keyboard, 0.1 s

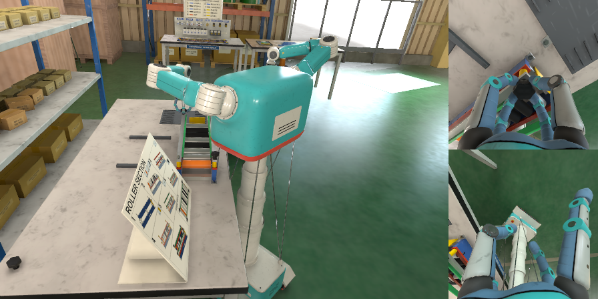R 287 518 1639, -1 100 0, 64 1 -77, 32, tips 0 -23 123, 92 0 112, 0 23 123, -94 0 111. L -189 601 1473, 1 100 1, -15 0 99, 27, tips 0 21 122, 19 0 123, 0 -19 123, -21 0 123. Base. Camera 1586, 3 49 87, 100 -6 0

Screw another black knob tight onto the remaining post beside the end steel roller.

L> e11 x15
